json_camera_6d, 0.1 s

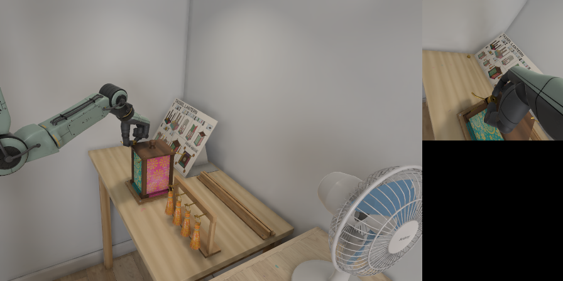R -307 15 1089, -9 90 43, 40 -36 84, 8, tips 22 37 128, 24 74 130, 8 54 76, -14 52 67. Base. Camera 660, 10 -92 -39
{"arm": {"position": [-0.307, 0.015, 1.089], "rotation": [-0.914, -0.246, 0.324, 0.396, -0.360, 0.845], "gripper": 0.008, "thumb": [0.022, 0.037, 0.128], "index": [0.024, 0.074, 0.130], "middle": [0.008, 0.054, 0.076], "ring": [-0.014, 0.052, 0.067]}, "base": [0.000, 0.000, 0.000]}

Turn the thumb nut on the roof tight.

{"arm": {"position": [-0.307, 0.015, 1.088], "rotation": [-0.790, -0.308, 0.530, 0.609, -0.292, 0.737], "gripper": 0.000, "thumb": [0.023, 0.040, 0.127], "index": [0.025, 0.068, 0.128], "middle": [0.008, 0.054, 0.076], "ring": [-0.014, 0.052, 0.067]}, "base": [0.000, 0.000, 0.000]}
